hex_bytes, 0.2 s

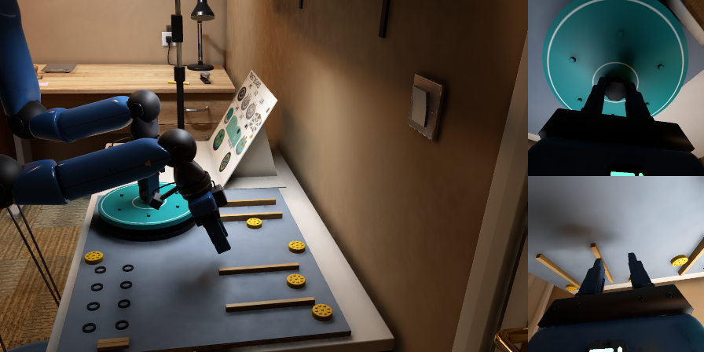R -69 538 919, 38 92 7, -17 0 98, 43. L -260 533 1111, 0 100 0, -57 0 82, 36. Base. Camera 1388, 2 39 92, 100 -4 0

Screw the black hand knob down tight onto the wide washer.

8008008008008008008A68028028037FE81CCF6A4C800800800
